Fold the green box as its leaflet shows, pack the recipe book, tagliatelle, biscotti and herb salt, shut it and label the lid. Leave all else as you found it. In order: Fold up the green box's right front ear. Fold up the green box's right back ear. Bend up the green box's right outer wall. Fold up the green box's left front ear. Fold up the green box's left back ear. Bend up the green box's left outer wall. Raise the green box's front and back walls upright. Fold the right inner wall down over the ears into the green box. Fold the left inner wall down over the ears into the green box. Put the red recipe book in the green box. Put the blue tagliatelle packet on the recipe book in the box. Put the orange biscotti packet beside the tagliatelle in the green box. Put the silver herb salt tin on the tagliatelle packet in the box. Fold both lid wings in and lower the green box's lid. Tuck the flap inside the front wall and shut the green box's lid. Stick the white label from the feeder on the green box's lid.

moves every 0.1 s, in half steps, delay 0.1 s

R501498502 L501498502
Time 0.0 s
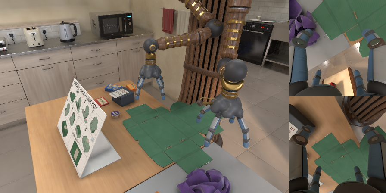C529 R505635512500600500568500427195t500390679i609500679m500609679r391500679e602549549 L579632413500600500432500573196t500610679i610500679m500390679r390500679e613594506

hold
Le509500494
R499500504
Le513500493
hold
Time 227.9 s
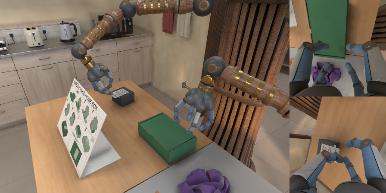C529 R443629511553585509416553493004t500514657i547500678m500538679r368500666e473522573 L548630424475597499519506598082t500550679i550500679m500449679r447500678e653585374

R462510527501490481500 L519498478505500503500t500496500i495500500m500505500r504500500
R472506520501492487500 L516498481t500496500i495500500m500505500r504500500
R485504512500494492500 L514498484502500501500t500496500i495500500m500505500r504500500e519492495
R487502512500494494500t500499501 L515498486502500501500t500496500i495500500m500505500r504500500
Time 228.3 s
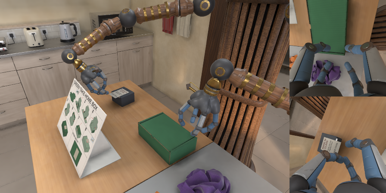C529 R435631516563577512424564488003t500515656i547500678m500538679r368500666e473534560 L551630420473596501519504598071t500545679i544500679m500455679r452500678e661586374

R489502511502496493500 L514498484502500501500t500496500i495500500m500505500r504500500
R486504508502496493500t500499502 L512500484502500501500t500496500i495500500m500505500r504500500
R486504508500496494500 L512500484502500501500t500496500i495500500m500505500r504500500
R496500507501496496500t500499502 L517500479504500501500t500496501i495500500m500505500r504500501
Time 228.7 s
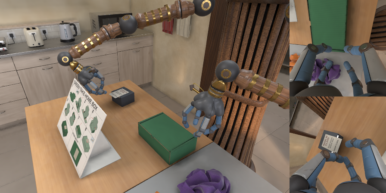C529 R431632518567573513429569486004t500514658i547500678m500538679r368500666e475541548 L554630416472596503519502598060t500540678i539500679m500461679r456500678e666585373

R503498505t500499502 L527498468507500502500t500496501i495500500m500505500r504500501
L527496470505500505500t500495500i495500500m500505500r504500500e549492499
Rt500501498 L519496485t500494500i495500500m500505500r506500500
Lt500494500i495500500m500505500r506500500
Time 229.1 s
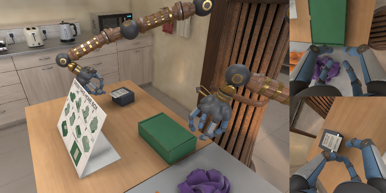C529 R430632519568572514430570485005t500512660i547500678m500538679r368500666e477547538 L558630411470595507519499598049t500535679i533500679m500466679r461500679e676584374

Rt500501497 Lt500495500i495500500m500506500r505500500
Rt500501498 Lt500494500i495500500m500506500r506500500
Lt500494500i494500500m500506500r506500500
Lt500494500i494500500m500506500r506500500
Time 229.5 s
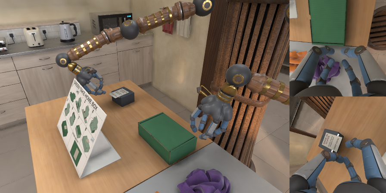C529 R430633519568572515430570485004t500514657i547500678m500538679r368500666e477547538 L558630410470595507519499598035t500528679i527500679m500473679r467500679e676583373

Lt500494500i494500500m500506500r506500500
Rt500499501 Lt500494500i494500500m500506500r506500500
Lt500494500i494500500m500506500r506500500
Lt500494499i494500499m500506499r506500499
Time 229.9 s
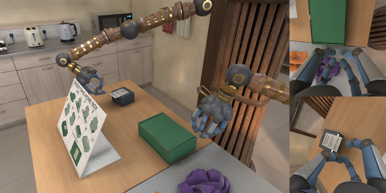C529 R430632519568572515430570485004t500514657i547500678m500538679r368500666e477547538 L558630411470595507519499598020t500519679i520500680m500480680r475500679e676583373

Rt500500501 Lt500494499i494500499m500507499r506500499
Rt500500502 Lt500495500i494500500m500506500r506500500
Rt500499502 Lt500496500i495500500m500505500r505500500
Rt500499502 Lt500495500i495500500m500506500r505500500
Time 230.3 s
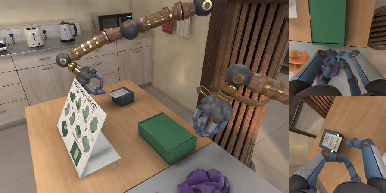C529 R430632519568572515430570485005t500513659i547500678m500538679r368500666e477547538 L558630411470595507519499598007t500513679i514500679m500487679r482500679e676583373

Lt500495500i494500500m500506500r506500500
Rt500501498 Lt500495500i493500499m500507499r505500500
R518506504t500501497 Lt500495500r506500500
R533522506t500501497 Lt500495499r507500499
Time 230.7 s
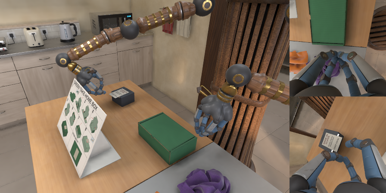C529 R431633519568572515430569485004t500514658i547500678m500538679r368500666e477546541 L558630410470595507519499598001t500510681i512500681m500489681r486500680e676583373

R541532508 Lr508500499
R546536509e498498546 Lt500494497i492500496m500507496r505500497
R548534508e499498544 Li491500496m500508496r506500496
R548524508e500498546
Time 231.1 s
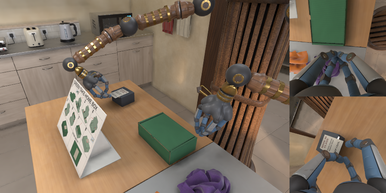C529 R439641521568572515430570485004t500514657i547500678m500538679r368500666e475544552 L558630411470595507519499598001t500510681i512500681m500489681r487500681e676583373

R546516509e502496545 L502500499t500494496i490500495r507500496
R537510509e499498529 Li491500495
R528508505t500500501 Lm500508495
R515502502 Li490500495m500509495r508500496
